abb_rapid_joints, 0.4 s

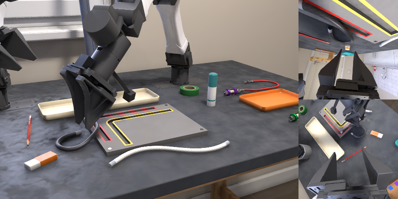R joints -19 -31 129 77 53 104, 258 -226 173, 26 54 -80, 86 -51 -6, 75. L joints 49 33 85 20 75 -17, 386 -129 56, 22 -66 -72, 95 31 0, 36. Camera 1018 -276 337, -85 40 -34, 43 90 1
T_ROB_R: MoveAbsJ [-19.5,-30.7,128.8,77.0,53.4,103.7], vmax, fine, tool0;
T_ROB_R: g_MoveTo 75.0;
T_ROB_L: MoveAbsJ [49.3,33.0,84.9,20.4,74.6,-16.8], vmax, fine, tool0;
T_ROB_L: g_MoveTo 36.0;

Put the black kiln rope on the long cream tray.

T_ROB_L: MoveAbsJ [49.3,33.9,84.1,19.1,74.6,-16.6], vmax, fine, tool0;
